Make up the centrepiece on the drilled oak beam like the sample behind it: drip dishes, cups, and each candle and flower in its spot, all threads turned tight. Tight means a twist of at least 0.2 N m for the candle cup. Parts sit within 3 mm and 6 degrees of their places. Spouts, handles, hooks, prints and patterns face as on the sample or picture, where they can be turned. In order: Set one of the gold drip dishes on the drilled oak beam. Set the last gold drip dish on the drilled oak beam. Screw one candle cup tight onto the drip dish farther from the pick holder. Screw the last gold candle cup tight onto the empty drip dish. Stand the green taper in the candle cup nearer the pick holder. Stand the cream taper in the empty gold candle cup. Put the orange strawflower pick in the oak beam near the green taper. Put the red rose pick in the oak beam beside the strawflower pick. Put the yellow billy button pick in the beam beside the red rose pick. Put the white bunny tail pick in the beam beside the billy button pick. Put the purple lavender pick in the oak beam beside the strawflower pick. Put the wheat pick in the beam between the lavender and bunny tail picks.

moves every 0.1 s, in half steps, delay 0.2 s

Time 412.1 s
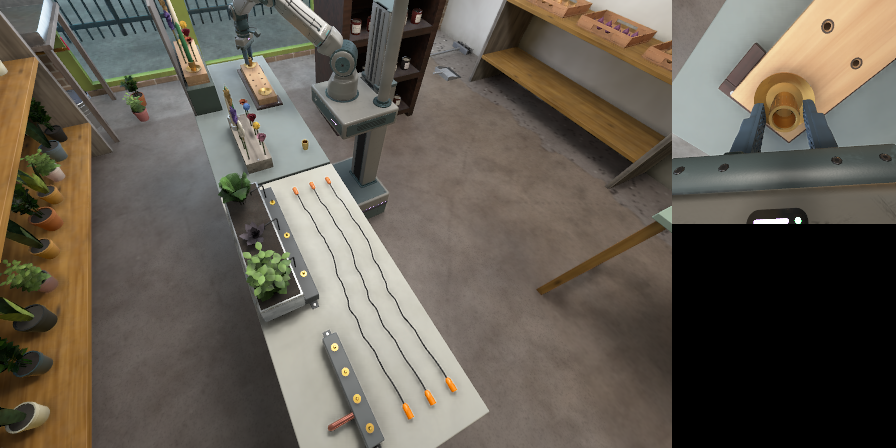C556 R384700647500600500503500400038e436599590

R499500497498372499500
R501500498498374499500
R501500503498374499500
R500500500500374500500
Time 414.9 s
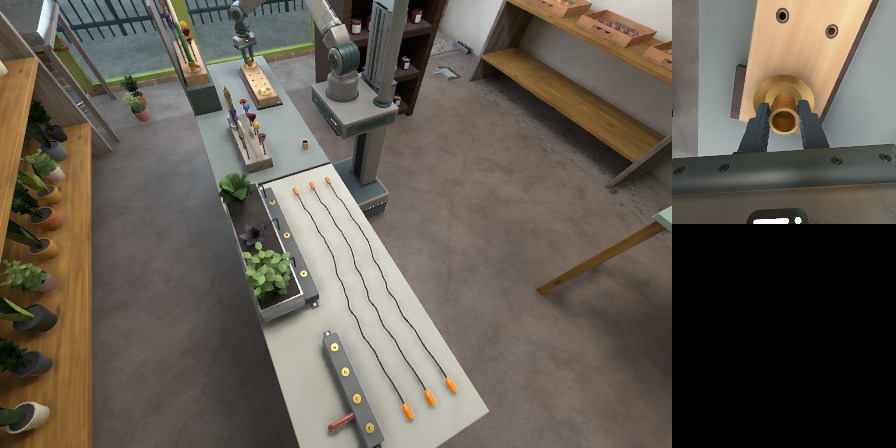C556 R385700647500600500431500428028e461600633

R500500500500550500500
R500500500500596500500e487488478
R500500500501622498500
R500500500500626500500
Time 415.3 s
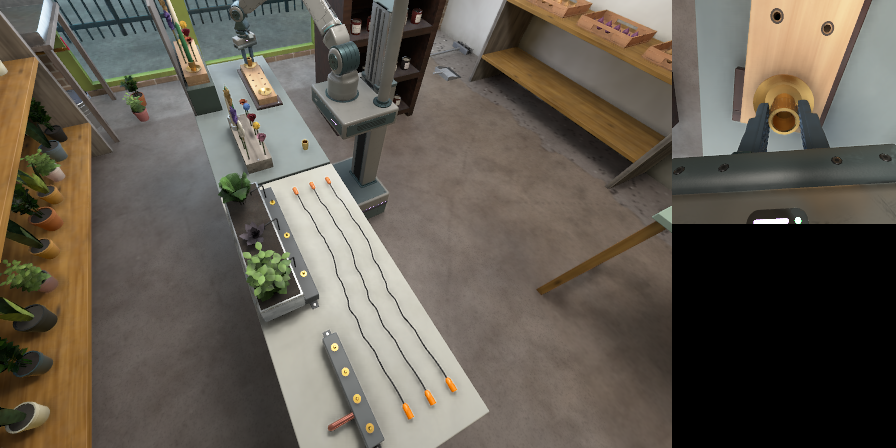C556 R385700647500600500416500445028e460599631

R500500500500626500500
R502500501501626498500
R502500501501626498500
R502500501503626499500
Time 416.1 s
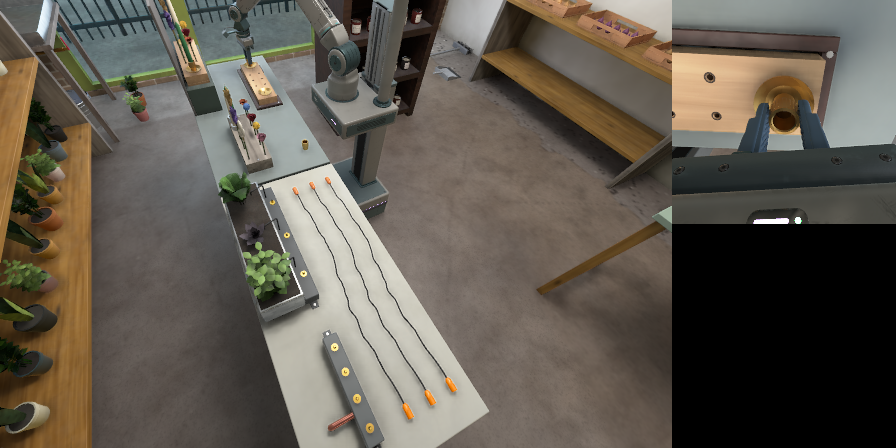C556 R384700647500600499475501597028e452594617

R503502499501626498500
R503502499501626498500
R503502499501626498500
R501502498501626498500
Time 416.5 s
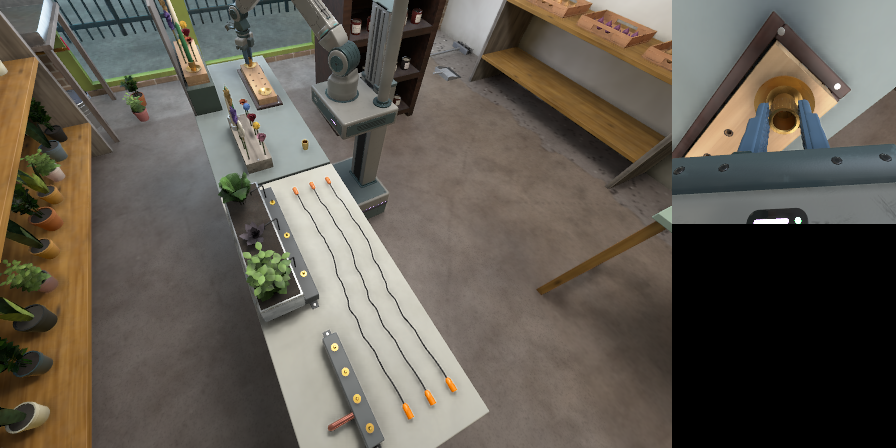C556 R384700647499600499550501586028e448594610

R501502498501626498500
R501502498501626498500
R501502498501626498500
R501500498501626498500e480508467
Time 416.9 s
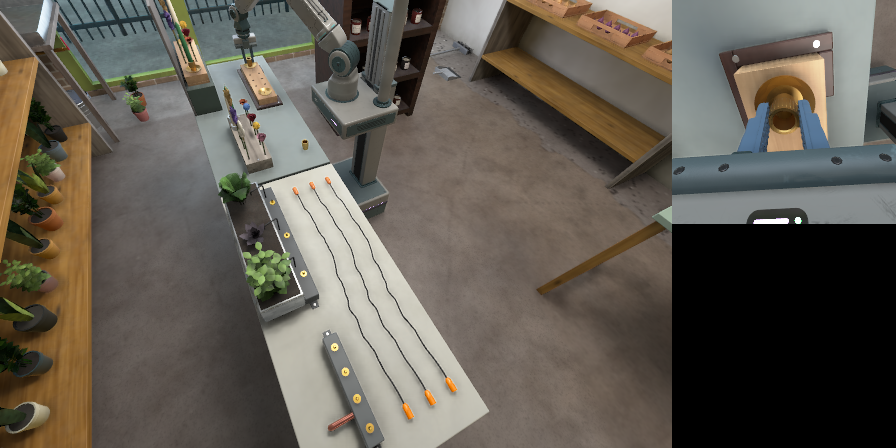C556 R384700647499600499600501504028e444594602

R499500497501626498500
R499500497501626498500
R498500499501626498500
R500500500501626498500
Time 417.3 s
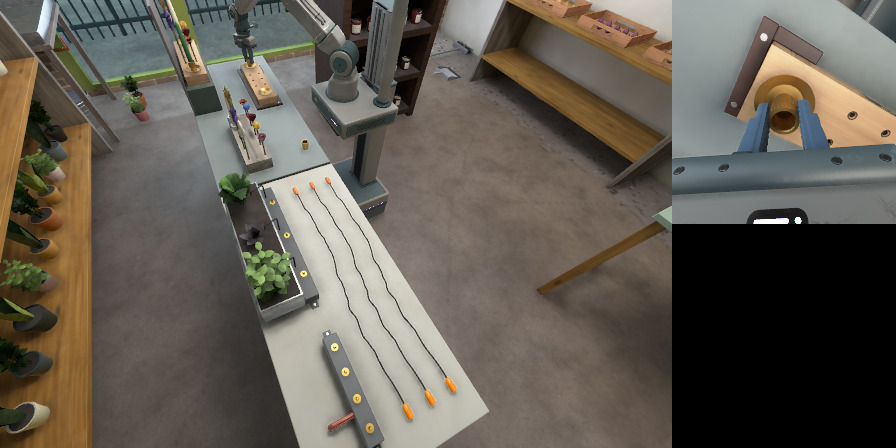C556 R384700647499600499574500432028e440596595

R500500500501626498500
R500500500503618499500
R499500502501576498500
R501500503501532498500
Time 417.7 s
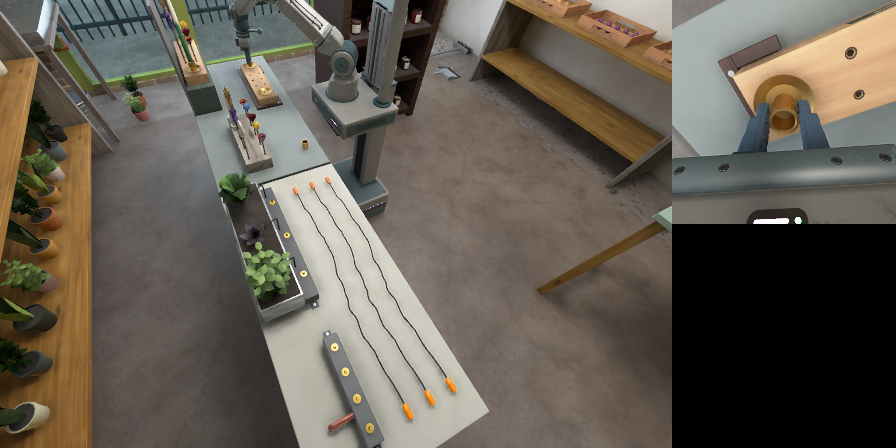C556 R384701647500600500484500401028e435600588

hold
hold
R500500500501498498510
R500500500501490498500
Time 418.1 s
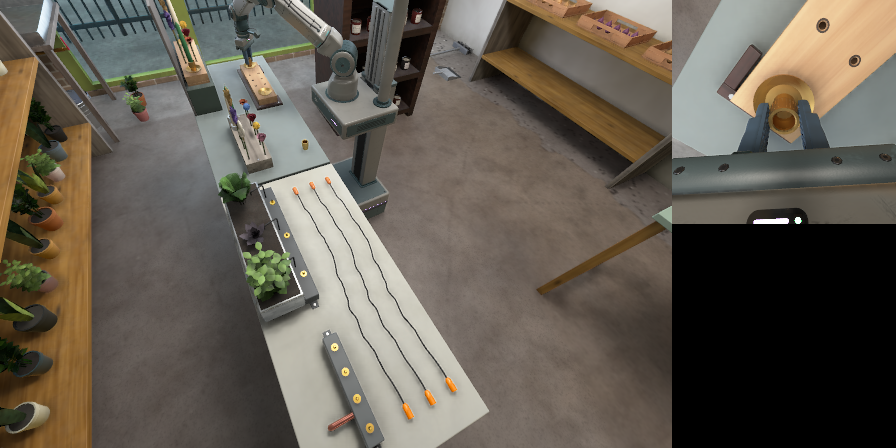C556 R384701647500600499470499405028e434600587

R500500500501450498500
R501500498500404500500e519482530
R501500498500378500500
R502500501498374499500
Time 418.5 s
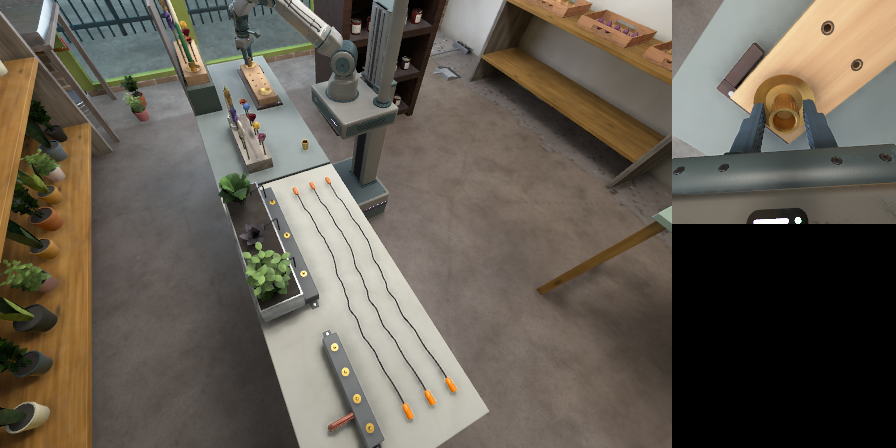C556 R384701647500600500503500400038e436599590

R500500500498374499500
R500500500498374499500
R500498500500374500500
R500498500500374500500
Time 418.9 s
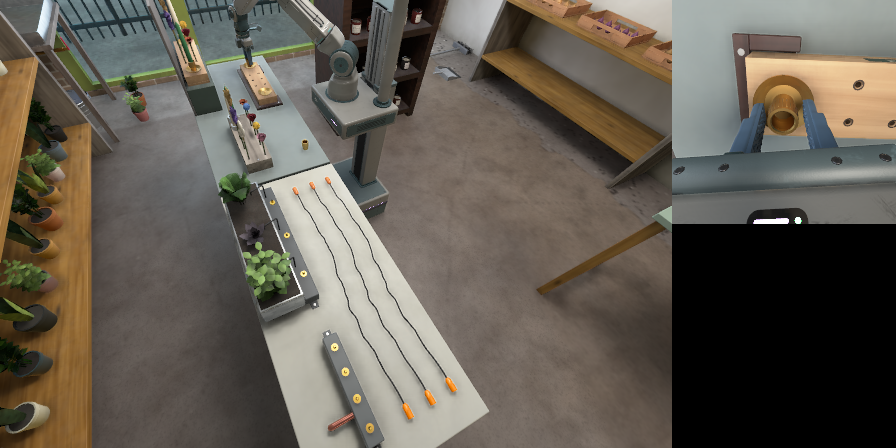C556 R384701647500600500573500431038e440596597

R501500498498374499500
R500502500498374499500
R500500500498374499500
R500500500500374500500
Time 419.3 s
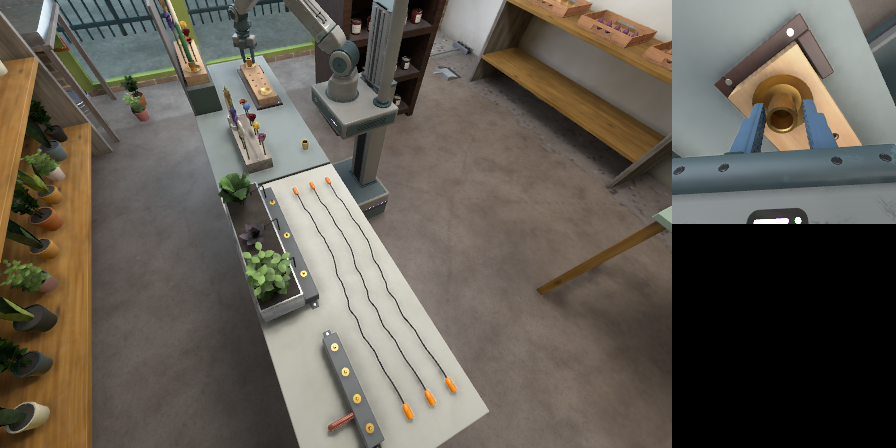C556 R384701647500600500597500525038e444594604

R500500500500374500500
R500500500498374499500e522500541
R500500500498374499500
R500500500498374499500
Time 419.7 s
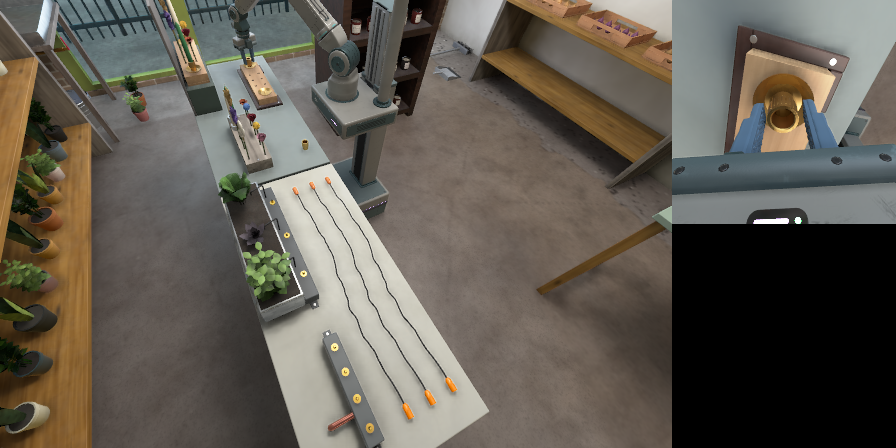C556 R384700647500600500542500591038e448594611

R501500498500374500500
R499500497500374500500
R500500500498374499500
R500500500498374499500
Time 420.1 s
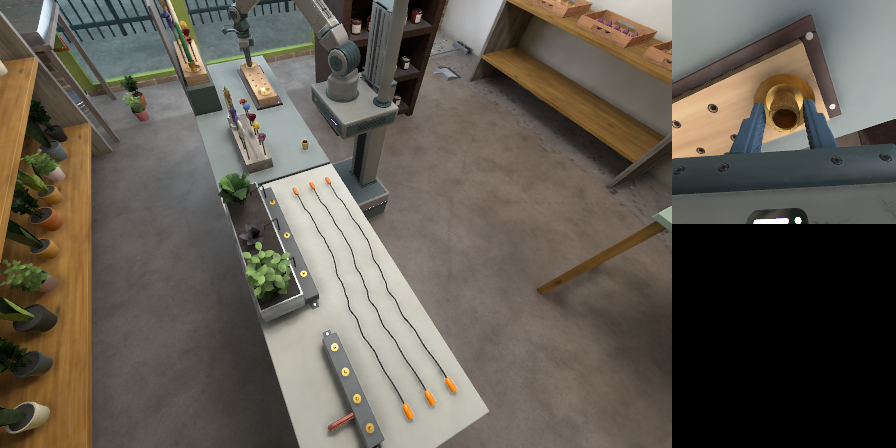C556 R384700647500600500455500589038e453594618

R500500500498374499500
R501500498500374500500
R500500500499374502500e523516540
R500502500498374499500
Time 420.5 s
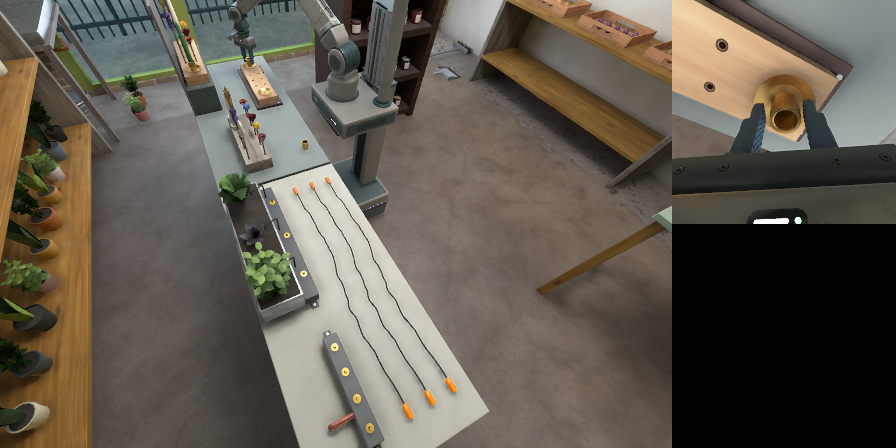C556 R384700647501600500405501532038e456597625

R500502500498374499500
R498500499500382500500
R501500498499424502500
R500498500500468500485
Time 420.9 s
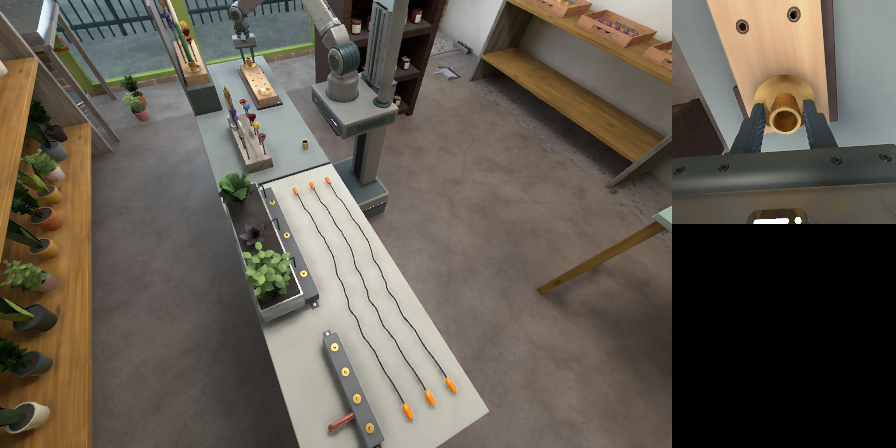C556 R384700647501600500416500446038e460601632

hold
hold
R502500501500502500500
R502500501500510500500
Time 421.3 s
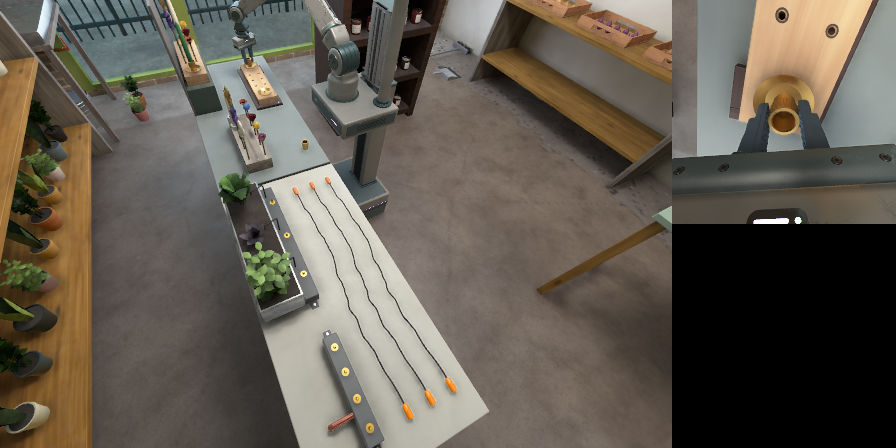C556 R384700647500600500431500428028e460601633

R502500501500550500500
R503500499500596500500
R501500498500622500500
R501500498502626501500e484484469
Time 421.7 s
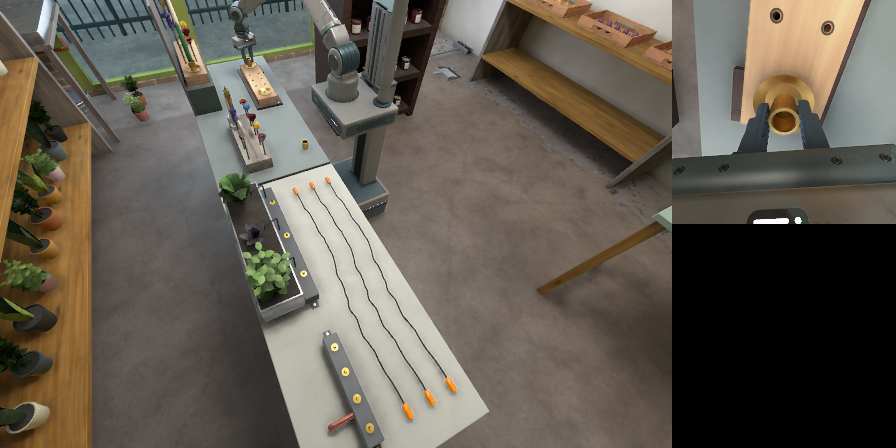C556 R384700647500600500411500455028e459599631

R500500500502626501500
R502500501502626501500
R502500501503626499500
R503500499503626499500
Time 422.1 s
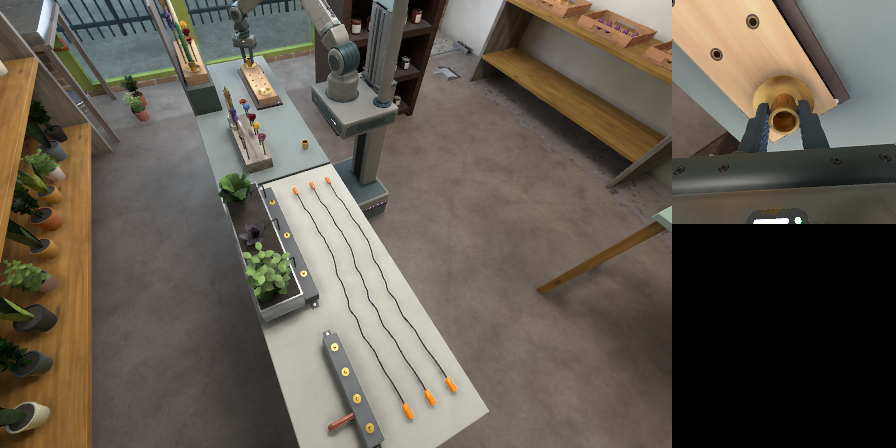C556 R384700647500600499405500531028e456597624

R501500498503626499500
R501500498503626499500
R501500498503626499500
R501500498503626499500
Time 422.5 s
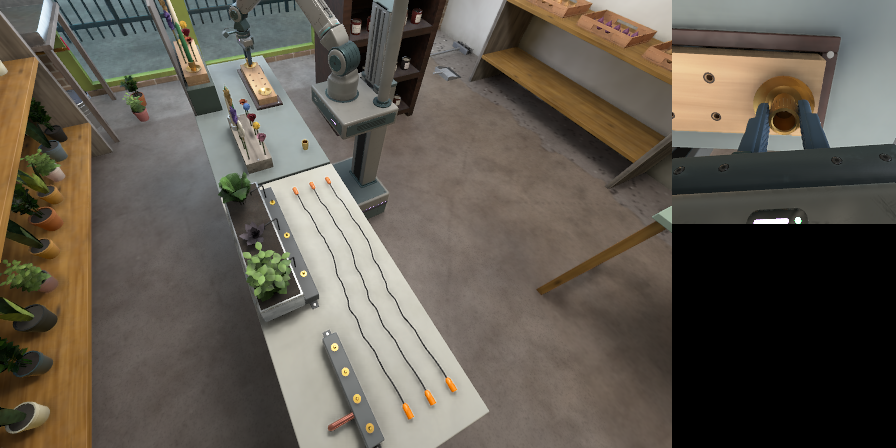C556 R384700647500600499464501593028e452594617

R501500498503626499500e482498468
R501500498503626499500
R501500498503626499500
R501500498503626499500
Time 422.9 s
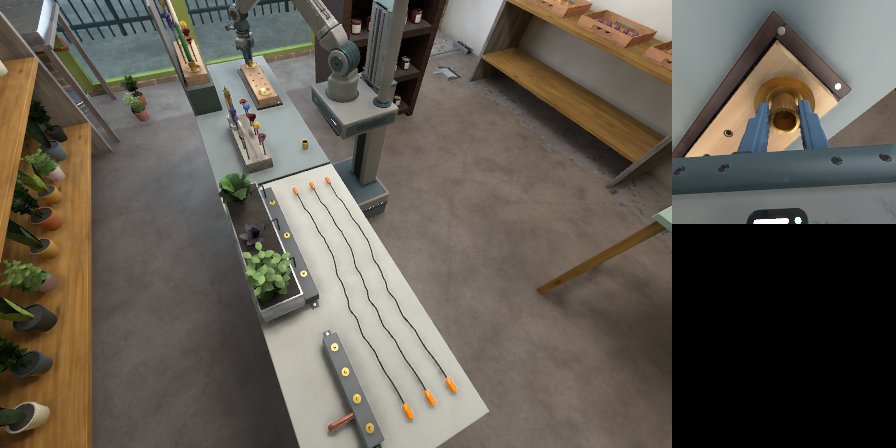C556 R384701647499600499550501586028e448594610

R501500498501626498500
R501500498501626498500
R499500497501626498500
R499500497501626498500
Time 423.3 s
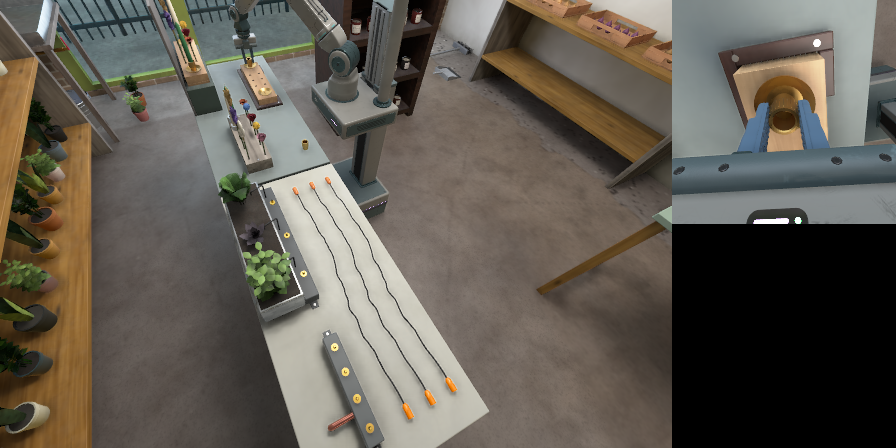C556 R384701647499600499600501504028e444594603

R498500499501626498500
R500500500501626498500
R500500500501626498500
R500500500501626498500e480514467
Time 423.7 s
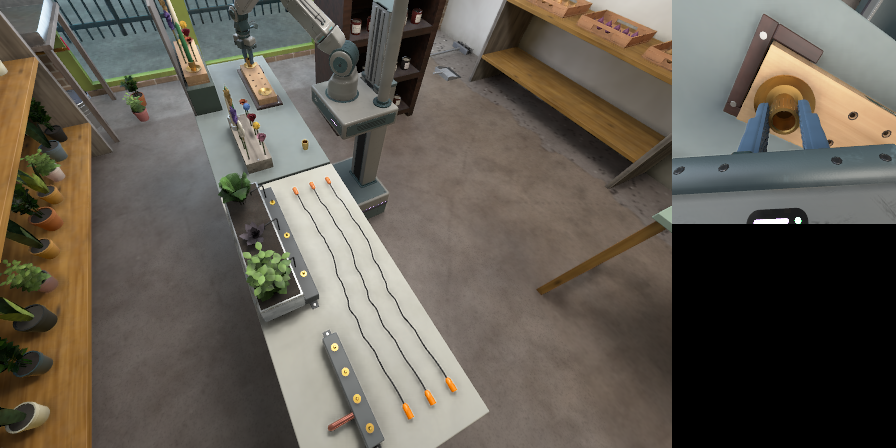C556 R384701647499600499566500425028e439596595

R500500500501626498500
R500498500501618498500
R500498500501576498500
R500498500501532498500
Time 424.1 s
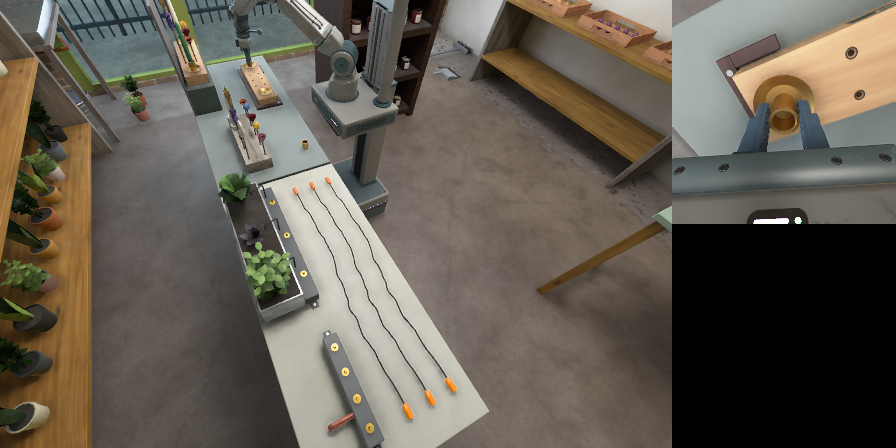C556 R384701646499600499494499400028e435599589

hold
hold
hold
hold
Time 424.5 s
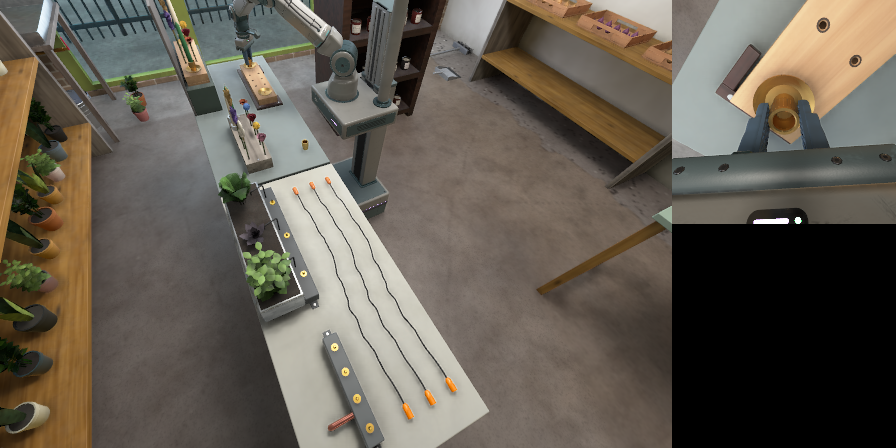C556 R384701646499600499471499404028e435600587

R502498501
R503496502
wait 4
R502498501501500498510
R502498501501492498500
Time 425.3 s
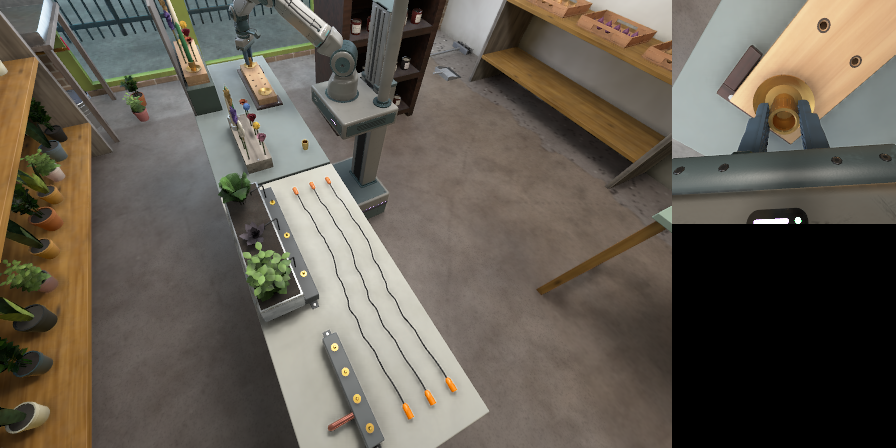C556 R384701647499600499471499404028e435600588

R502498501501450498500
R501500498501404498500
R502500501501380498500
R500500500498374499500
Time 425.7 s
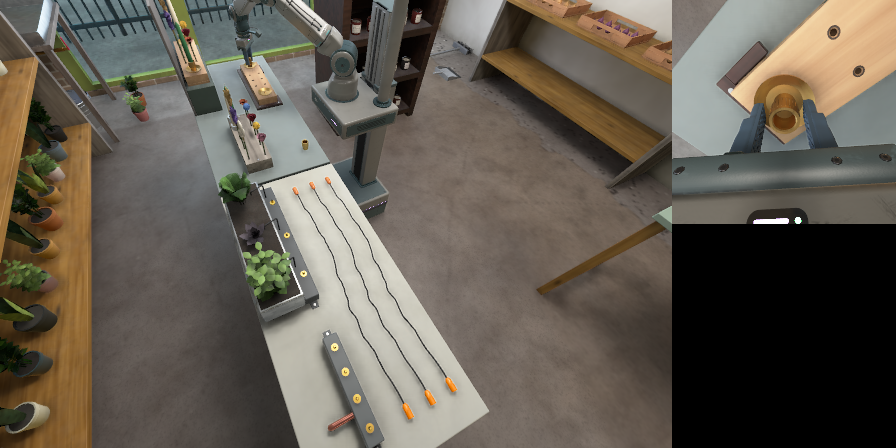C556 R384701647500600500503500400038e436598590

R500500500498374499500
R500500500498374499500
R501500498498374499500
R500500500498374499500
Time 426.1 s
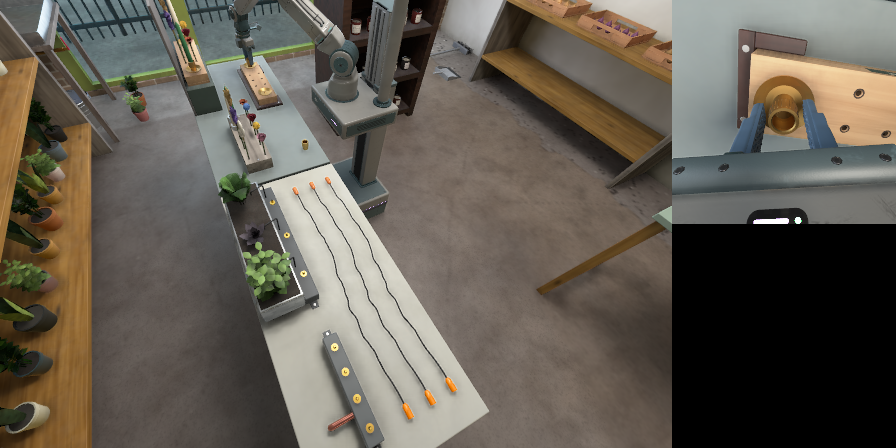C556 R384701647500600500580500440038e440596597

R500500500498374499500e524492541
R500500500500374500500
R500500500500374500500
R501500498498374499500
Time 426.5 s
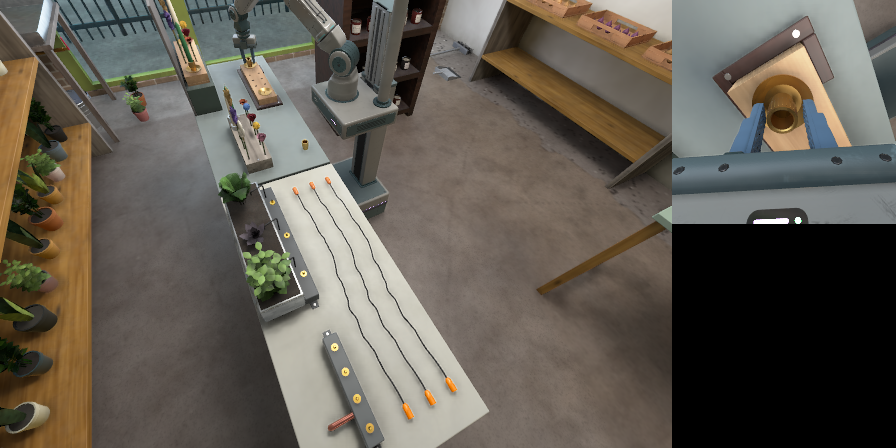C556 R384701647500600500597500524038e445594604

R500500500498374499500
R500500500498374499500
R500500500498374499500
R500500500498374499500
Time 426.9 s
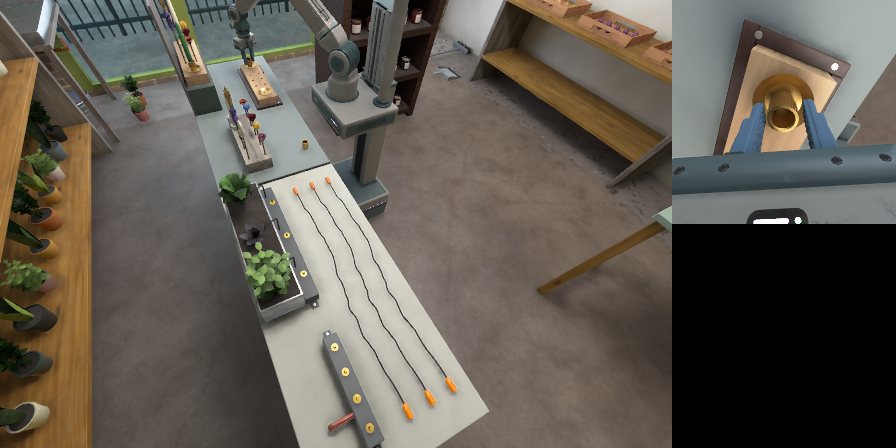C556 R384700647500600500531500595038e449594611

R500500500500374500500
R501500498500382500500
R501500498500422500500
R500500500500468500485
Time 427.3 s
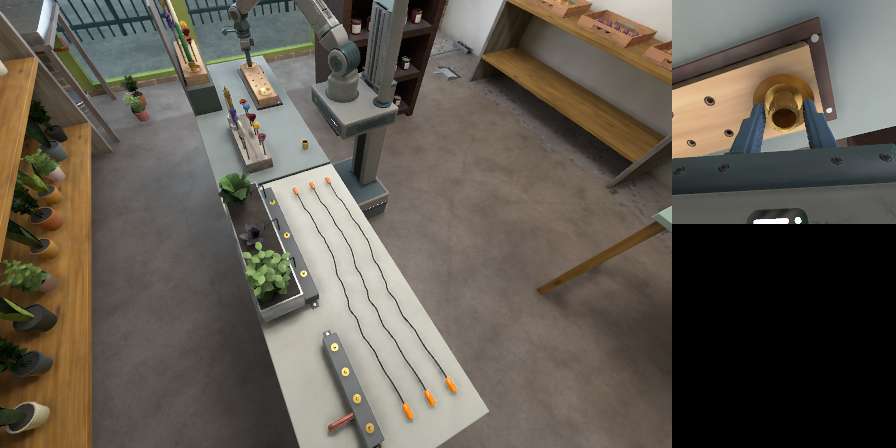C556 R385700647500600500457500590038e452595618

hold
hold
hold
hold
hold
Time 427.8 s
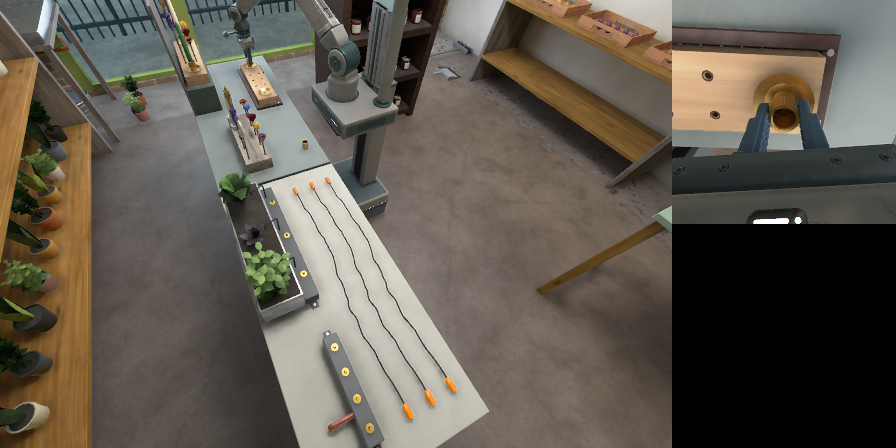C556 R385700647500600500445500583028e453595619

hold
hold
R499500497
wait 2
R499502497500550500500
R499502497500600500500e486496480
R498502499500624500500
R500502500500626500500
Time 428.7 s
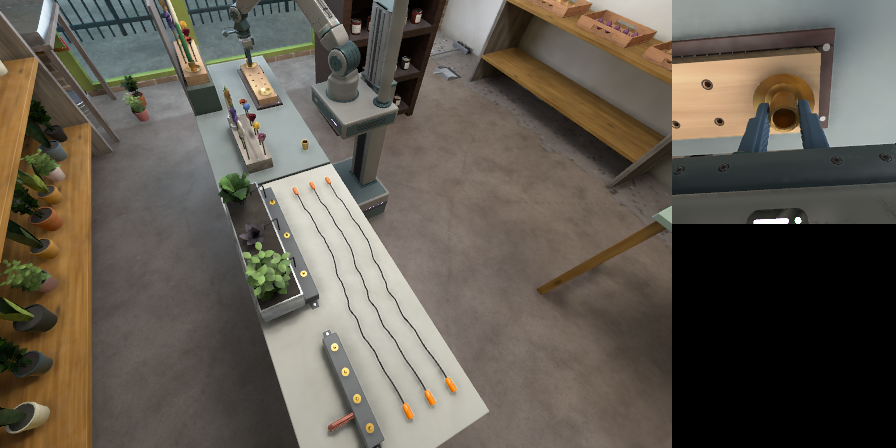C556 R385700647500600500475500597028e452594616

R500502500502628501500
R500502500502628501500
R499502502502626501500
R499502502502626501500
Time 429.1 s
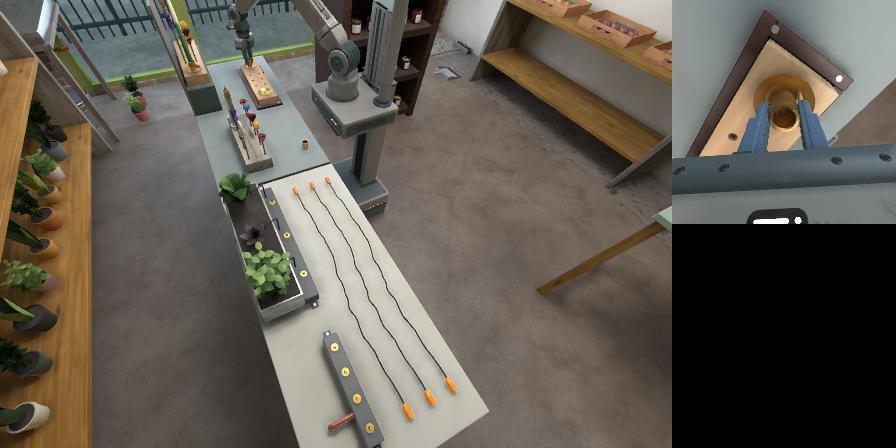C556 R384701646500600499560501580028e448594610

R501500503503626499500
R501500503503626499500
R501500503503626499500
R501500503503626499500e481508465
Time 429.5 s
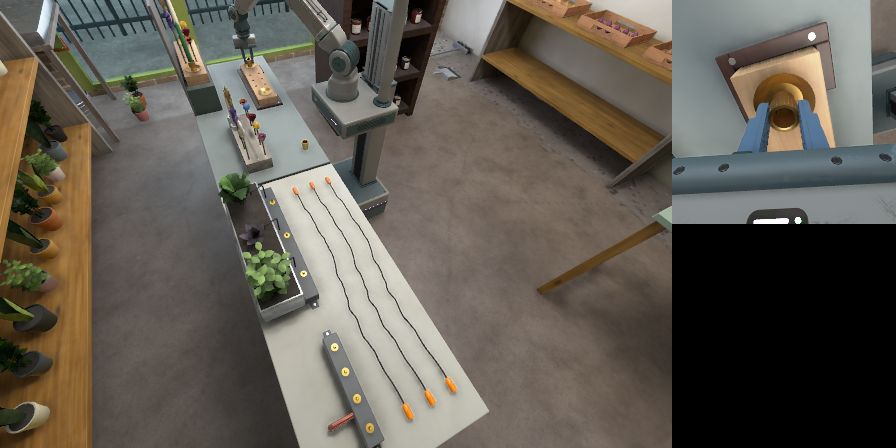C556 R384701646500600499600500504028e443594602

R502500501503626499500
R502500501503626499500
R502500501504626498500
R502500501504626498500
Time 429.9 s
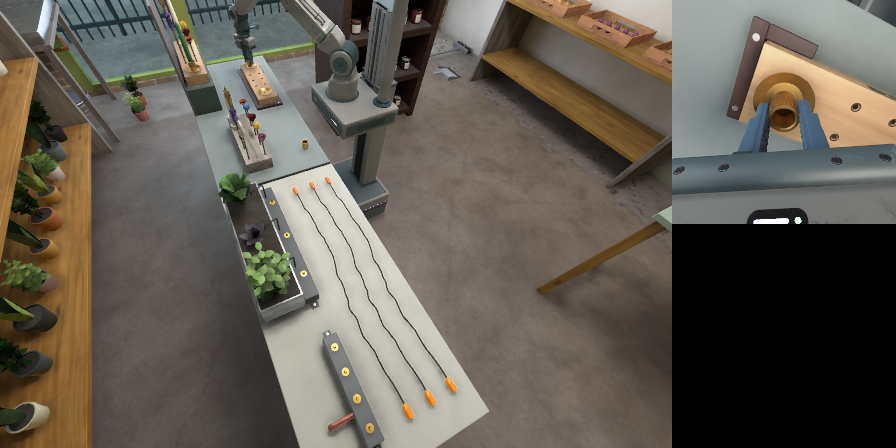C556 R384701647499600499566500425028e440596596

R503500499503626499500
R503500499503618499500
R503500499501576498500
R503500499501532498500
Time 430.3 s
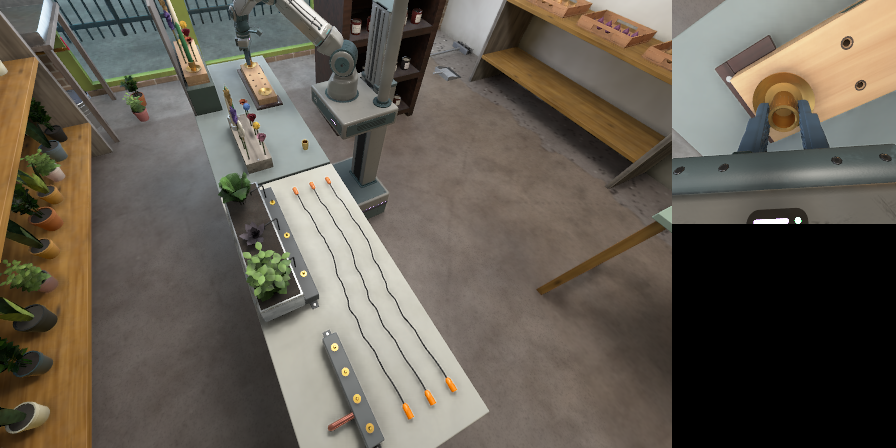C556 R384701647499600499477499403028e435600588

hold
hold
R503500499501520498500
R503500499501538498500e497502493
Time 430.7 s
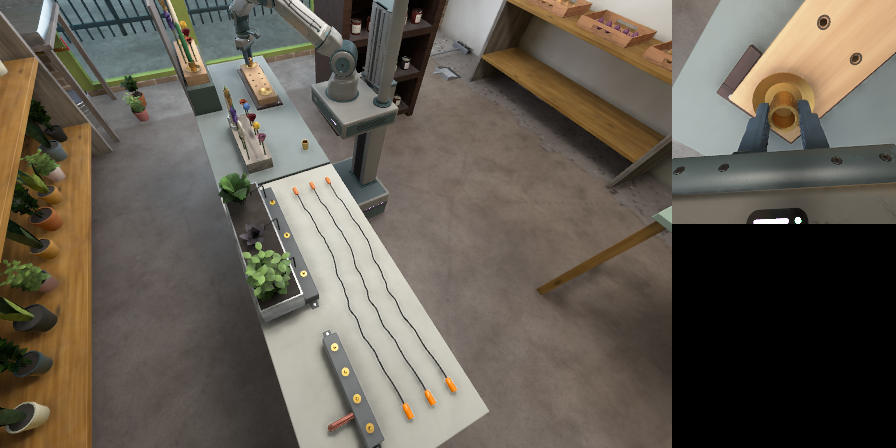C556 R384701647499600499470499405028e434600587

R503500499501530498500
hold
hold
R501498498501512498500
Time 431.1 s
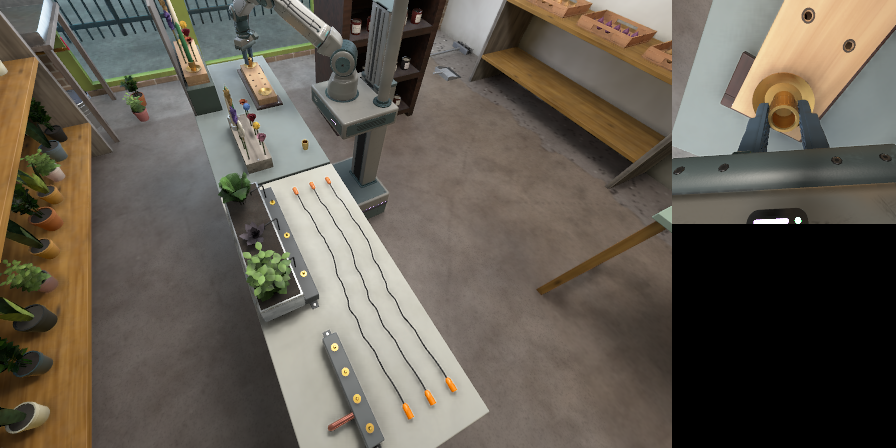C556 R384701647499600499453499412028e434601587

R501498498501520498500
R501498498501516498500
hold
hold
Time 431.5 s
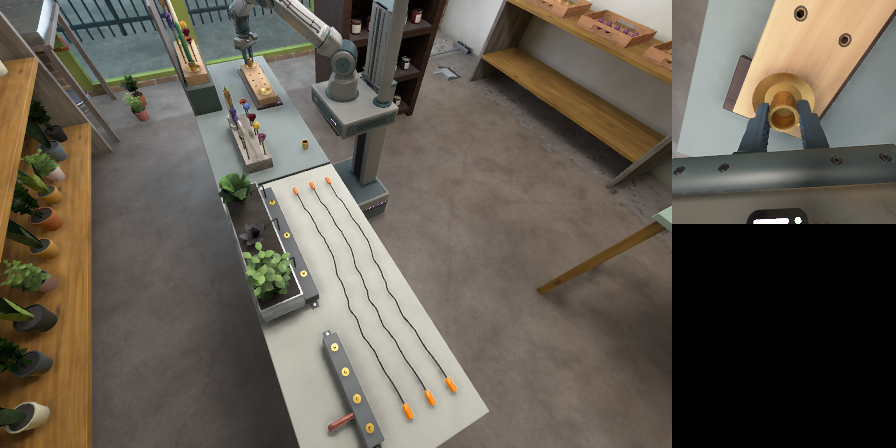C556 R384701647499600499444499417028e433601586

R501498498501520498500
R501498498501538498500
R501498498501532498500
R501498498501514498500
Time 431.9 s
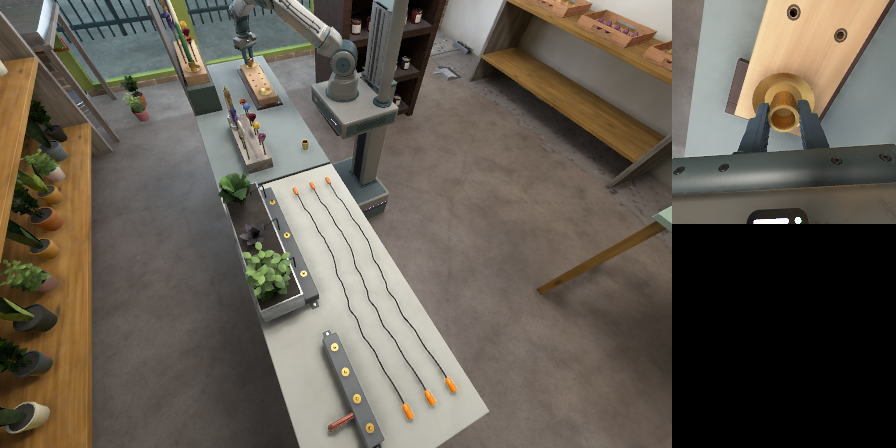C556 R384701647499600499434499425028e433602585

hold
hold
R501498498501500498510
hold
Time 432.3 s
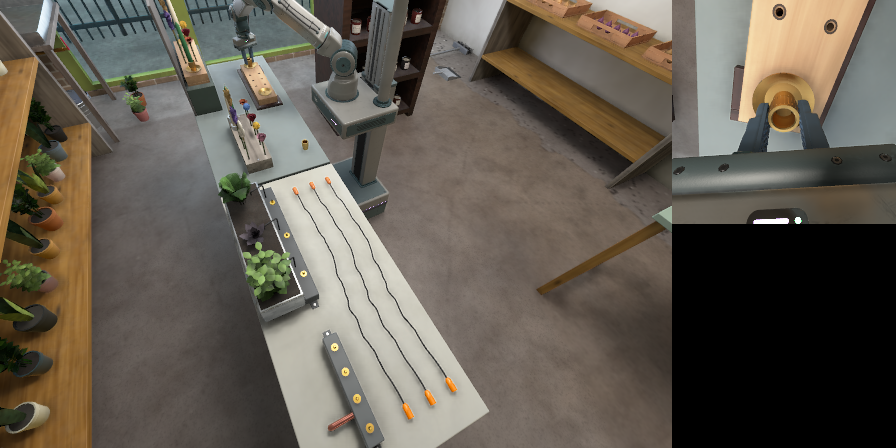C556 R384701647499600499429499429028e432602584

hold
hold
R502502501501492498500
R502502501500450500500
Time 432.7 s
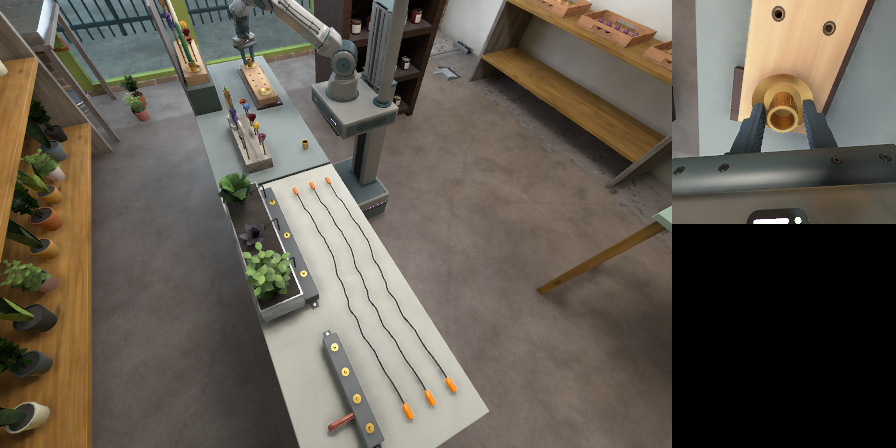C556 R384701646500600500429500429038e432602584

R500500500500404500500
R502498501500380500500
R500500500498374499500
R500500500498374499500
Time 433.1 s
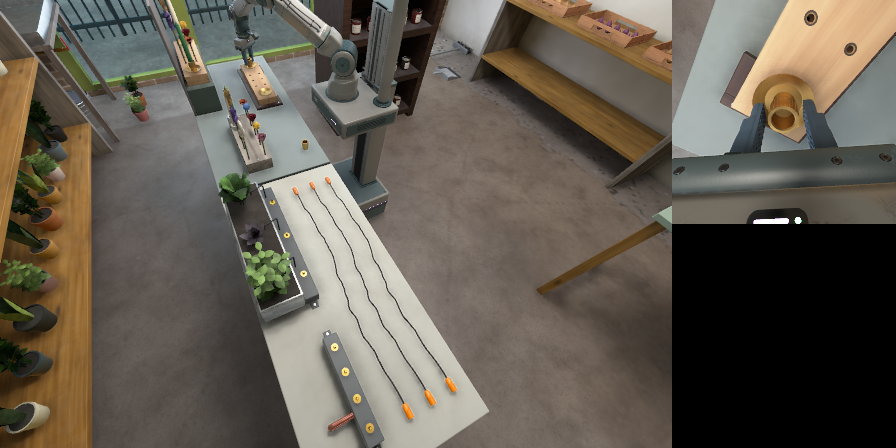C556 R384701647500600500477500403038e435600588

R499500502498374499500
R500498500500374500500
R500498500500374500500
R501500498498374499500
